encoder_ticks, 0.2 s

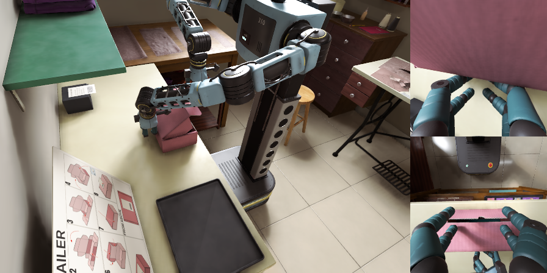R joints 104 18 -112 115 95 -69 5, 346 -8 958, 0 0 -100, 1 100 0, 80, tips 19 -48 131, 19 48 131, -19 48 131, -19 -48 131. L joints 77 9 -106 49 112 -55 -59, 568 1 845, -1 -37 -93, 2 93 -37, 13, tips 18 15 131, 19 -15 131, -19 -15 131, -19 15 131. Torso joints 742. Base. Camera 690 719 1517, -35 -62 -71, -90 42 7
3237,2249,776,3359,3134,1268,2101,80,19,-48,131,19,48,131,-19,48,131,-19,-48,131,2926,2147,843,2604,3323,1420,1373,13,18,15,131,19,-15,131,-19,-15,131,-19,15,131,742,0,0,2048

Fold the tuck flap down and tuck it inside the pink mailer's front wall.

3215,2243,762,3325,3119,1278,2079,80,19,-48,131,19,48,132,-19,48,131,-19,-48,131,2927,2147,843,2605,3323,1420,1373,13,18,15,131,19,-15,131,-19,-15,131,-19,15,131,742,0,0,2048
